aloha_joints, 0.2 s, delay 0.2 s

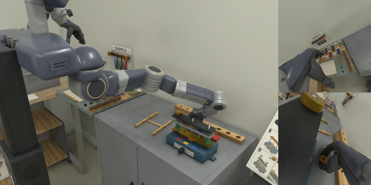R joints 2 77 105 38 -62 -89 -123, 590 -287 918, 0 0 -100, 24 97 0, 24, tips 15 25 125, 24 64 126, 6 64 126, -10 41 66, -21 39 59. L joints 87 99 -31 117 99 -113 48, 323 330 1303, 0 -1 -100, -97 -26 0, 96, tips 15 12 123, 21 -106 124, 4 -106 125, -13 -107 122, -28 -104 102. Torso joints 666. Base. Camera -254 -840 1555, 61 69 -40, 74 -67 -2
[1.525, 1.726, -0.534, 2.047, 1.725, -1.972, 0.842, 1.00, 0.015, 0.012, 0.123, 0.021, -0.106, 0.124, 0.004, -0.106, 0.125, -0.013, -0.107, 0.122, -0.028, -0.104, 0.102, 0.032, 1.351, 1.836, 0.669, -1.075, -1.562, -2.146, 0.25, 0.015, 0.025, 0.125, 0.024, 0.064, 0.126, 0.006, 0.064, 0.126, -0.010, 0.041, 0.066, -0.021, 0.039, 0.059, 0.666, 0.000, 0.000, 0.000]

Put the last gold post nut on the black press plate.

[1.525, 1.726, -0.534, 2.047, 1.725, -1.972, 0.841, 1.00, 0.015, 0.012, 0.123, 0.021, -0.106, 0.124, 0.004, -0.106, 0.125, -0.013, -0.107, 0.122, -0.028, -0.104, 0.102, 0.031, 1.351, 1.836, 0.669, -1.075, -1.562, -2.147, 0.07, 0.017, 0.046, 0.120, 0.023, 0.053, 0.123, 0.006, 0.057, 0.123, -0.010, 0.041, 0.062, -0.021, 0.039, 0.056, 0.666, 0.000, 0.000, -0.001]
